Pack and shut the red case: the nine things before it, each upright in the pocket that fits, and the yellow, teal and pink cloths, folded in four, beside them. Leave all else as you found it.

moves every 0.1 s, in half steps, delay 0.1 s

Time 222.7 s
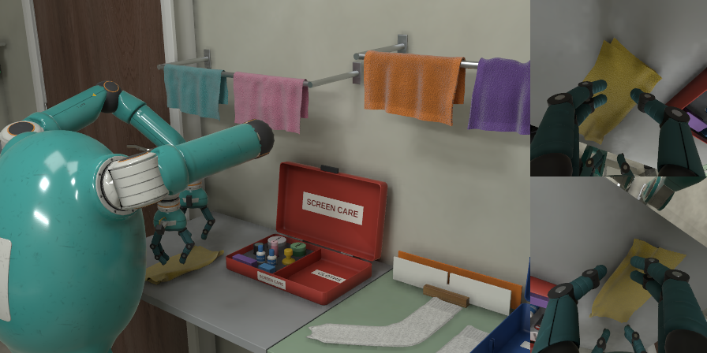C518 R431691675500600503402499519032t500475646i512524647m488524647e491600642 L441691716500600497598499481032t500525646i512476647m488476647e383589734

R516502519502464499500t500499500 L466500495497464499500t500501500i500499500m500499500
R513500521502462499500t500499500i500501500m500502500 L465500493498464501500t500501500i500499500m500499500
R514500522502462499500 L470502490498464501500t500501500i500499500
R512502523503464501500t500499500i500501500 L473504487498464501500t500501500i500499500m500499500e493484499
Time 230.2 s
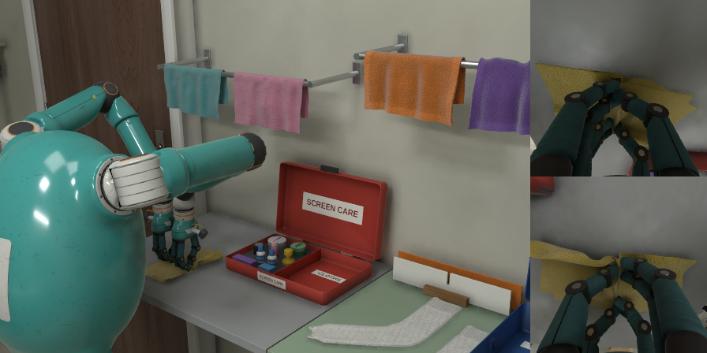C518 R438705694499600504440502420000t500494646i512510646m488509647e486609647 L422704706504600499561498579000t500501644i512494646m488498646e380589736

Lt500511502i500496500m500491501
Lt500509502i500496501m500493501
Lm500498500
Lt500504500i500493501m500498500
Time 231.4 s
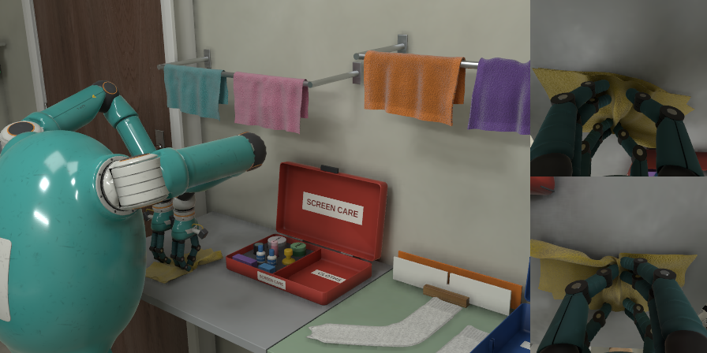C518 R438705694499600504440502420000t500494646i512510646m488509647e486609647 L422703707504600499561498579021t500519646i512479647m488482646e380589736

L502500504501498502500t500504500m500496500
Lt500504500i500497500m500496500
L501500502t500504500i500496500m500496500
L501500502t500504500i500496500m500496500
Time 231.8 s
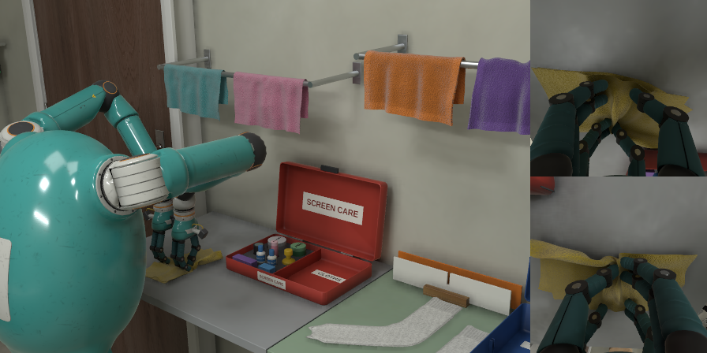C518 R438705694499600504440502420000t500494646i512510646m488509647e486609647 L422703707503600500560498580031t500525646i512477647m488477646e380589736

L502500504t500505500i500495500m500495500
hold
L501500502t500505500i500495500m500495500
L501500502
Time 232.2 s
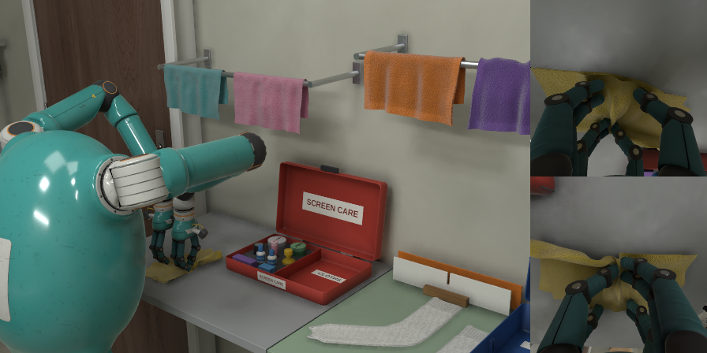C518 R438705694499600504440502420000t500494646i512510646m488509647e486609647 L422703708503600500560498580041t500530646i512472647m488472647e380589736

L504498503t500505500i500495500m500495500
L504498503503500501500
L501500502t500505500i500494500m500494500
L501502502i500496500m500496500
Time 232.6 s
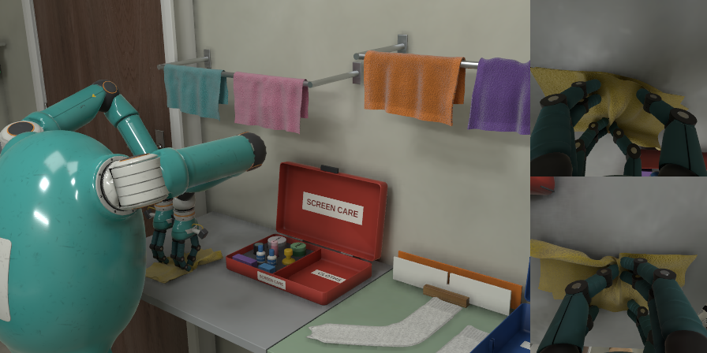C518 R438705694499600504440502420000t500494646i512510646m488509647e486609647 L423703708503600501560497580051t500535646i512467647m488467647e380588736

L501506502
L501508502
L500506500
hold
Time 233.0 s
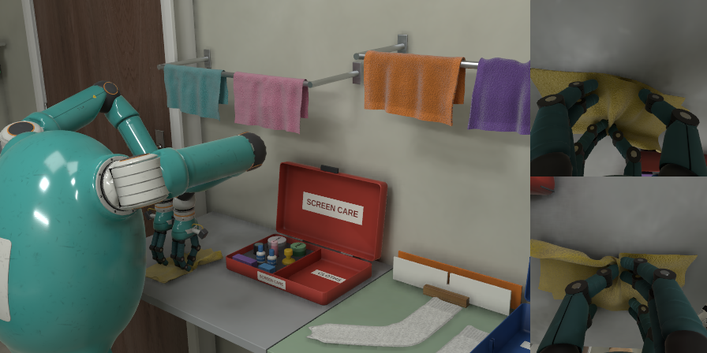C518 R438705694499600504440502420000t500494646i512510646m488509647e486609647 L423704709503600501560497580056t500537646i512464647m488464646e381589736

Lt500501500
Li500499500
L500502500
L501504502
L501508502
L500508500i500499500
L500508500
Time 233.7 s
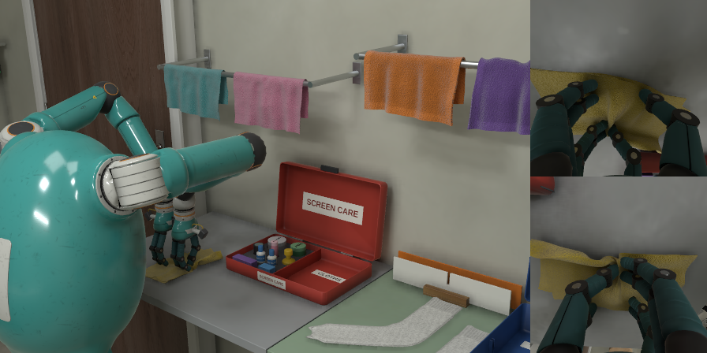C518 R438705694499600504440502420000t500494646i512510646m488509647e486609647 L423704708503600501560498580057t500538645i512464646m488464646e381590736

hold
Li500498501m500499500
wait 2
L501506502500500500500
L501506502496500502500t500501500m500498501
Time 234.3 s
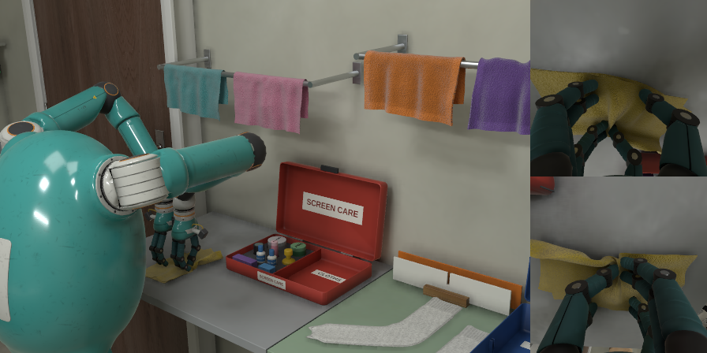C518 R438705694499600504440502420000t500494646i512510646m488509647e486609647 L423704708502600501560498580057t500538645i512464646m488464646e381590736

L501506502495500503500i500497502
L499506503495500503500
L499506503496498502500m500499500
Lm500500499
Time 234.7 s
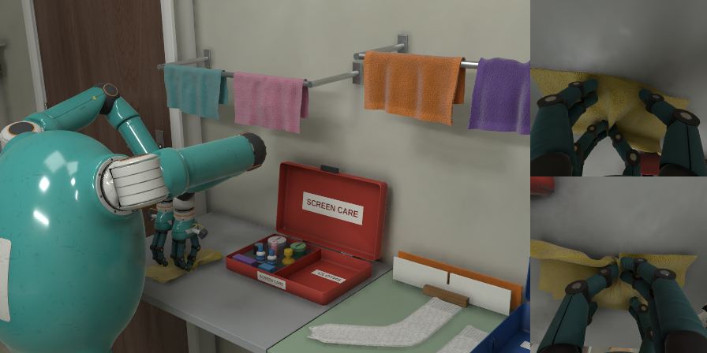C518 R438705694499600504440502420000t500494646i512510646m488509647e486609647 L423704708500600497560502580058t500538645i512464647m488462647e380591736

Lm500501499
L498508501m500501500
Li500497500
hold
Lt500502501
hold
L498508501498500501500
hold
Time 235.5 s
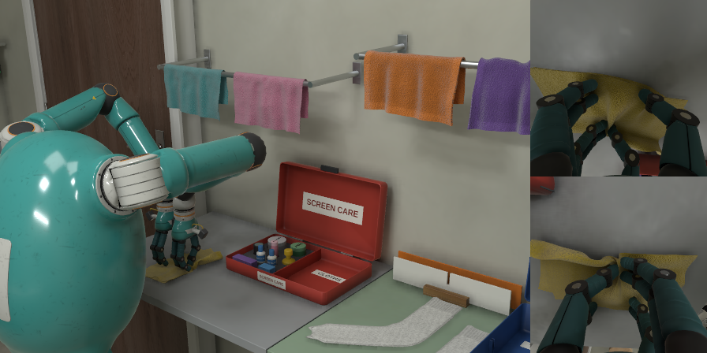C518 R438705694499600504440502420000t500494646i512510646m488509647e486609647 L423704709500600497560502580057t500537645i512463647m488463647e380591736

Lt500502500
Lt500503500
Lt500496500i500504500m500505500
Lt500495500i500505500
L498506501m500505500
